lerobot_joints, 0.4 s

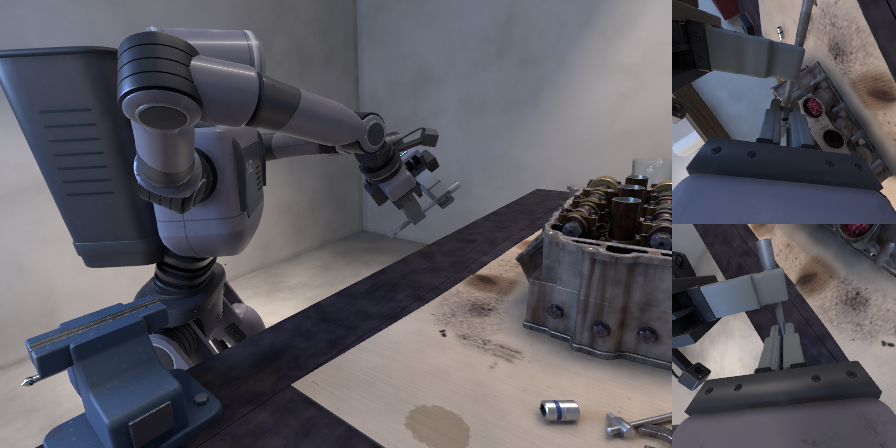R joints -28 125 28 115 -61 33 24, 483 -243 157, 49 42 -76, 30 -90 -30, 7. L joints 95 -5 -94 65 -91 20 -120, 537 -235 185, 36 -86 -37, 46 51 -73, 14. Torso joints 325. Camera 329 -961 358, 1 96 -28, 100 -2 -5
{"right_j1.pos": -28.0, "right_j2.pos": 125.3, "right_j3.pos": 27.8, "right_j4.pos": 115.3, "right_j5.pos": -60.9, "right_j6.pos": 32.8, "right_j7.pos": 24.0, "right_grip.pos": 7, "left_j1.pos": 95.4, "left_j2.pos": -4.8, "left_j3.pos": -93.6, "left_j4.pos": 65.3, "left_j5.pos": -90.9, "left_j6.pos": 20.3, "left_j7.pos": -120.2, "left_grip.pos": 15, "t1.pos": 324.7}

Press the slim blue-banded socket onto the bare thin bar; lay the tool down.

{"right_j1.pos": -27.8, "right_j2.pos": 125.3, "right_j3.pos": 27.7, "right_j4.pos": 115.3, "right_j5.pos": -61.1, "right_j6.pos": 32.4, "right_j7.pos": 24.0, "right_grip.pos": 0, "left_j1.pos": 95.1, "left_j2.pos": -5.1, "left_j3.pos": -93.3, "left_j4.pos": 65.1, "left_j5.pos": -90.1, "left_j6.pos": 20.9, "left_j7.pos": -121.5, "left_grip.pos": 0, "t1.pos": 324.7}
